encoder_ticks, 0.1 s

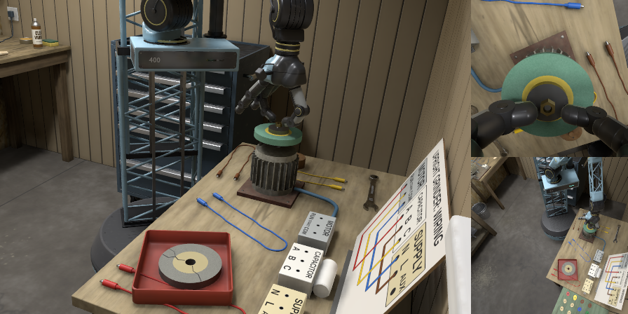R joints -46 35 -34 112 28 42 150, 632 205 198, 0 -1 -100, -90 -44 0, 25, tips 0 -25 158, 30 118 163, 0 23 160, -30 120 161. Torso joints 565. Base. Camera 1642 -234 575, -87 28 -40, 28 96 7
1522,2446,1665,3318,2365,2524,3755,25,0,-25,158,30,118,163,0,23,160,-30,120,161,565,0,0,2048

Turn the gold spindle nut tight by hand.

1545,2438,1697,3318,2338,2515,3652,26,0,-26,158,30,123,158,0,23,160,-30,124,157,565,0,0,2048
